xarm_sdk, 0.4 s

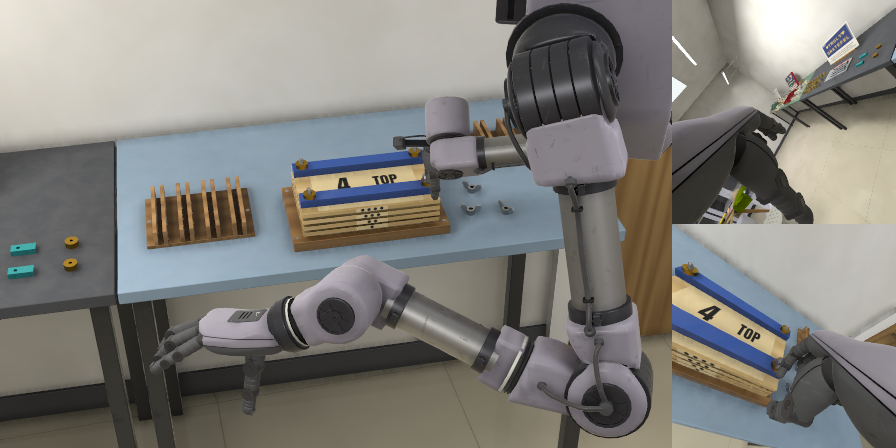R 238 -408 121, -1 0 -100, 17 -99 0, 20, tips 15 19 125, 22 65 124, 5 43 74, -11 40 66, -27 38 59. L 431 342 309, 41 23 -89, -91 21 -36, 96, tips 15 12 123, 26 -105 124, 5 -106 125, -16 -106 122, -40 -102 103. Base. Camera 62 1276 1264, 17 -79 -59, -98 -19 -3
right.set_servo_cartesian([238.4, -407.9, 121.3, -179.9, 0.7, 9.6])
right.set_gripper_position(181)
right.move_thumb(15.0, 19.0, 124.6)
right.move_index(22.1, 65.5, 124.1)
right.move_middle(5.0, 43.4, 73.9)
right.move_ring(-11.3, 40.0, 65.7)
right.move_little(-27.0, 37.6, 59.2)
left.set_servo_cartesian([431.5, 341.6, 309.3, -157.8, 16.9, -96.4])
left.set_gripper_position(850)
left.move_thumb(15.0, 12.0, 123.1)
left.move_index(25.9, -105.4, 124.4)
left.move_middle(5.0, -106.2, 125.3)
left.move_ring(-16.1, -106.3, 121.7)
left.move_little(-39.7, -102.0, 103.2)
base.move(0.0, 0.0, 0.0)

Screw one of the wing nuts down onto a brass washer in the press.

right.set_servo_cartesian([230.1, -414.3, 133.7, -180.0, 0.2, 9.8])
right.set_gripper_position(201)
right.move_thumb(15.0, 21.4, 124.6)
right.move_index(22.3, 69.8, 125.2)
right.move_middle(5.0, 43.4, 73.8)
right.move_ring(-11.3, 40.0, 65.8)
right.move_little(-27.1, 37.6, 59.3)
left.set_servo_cartesian([432.2, 342.1, 309.8, -157.8, 16.9, -96.4])
base.move(-0.2, -0.1, 0.0)
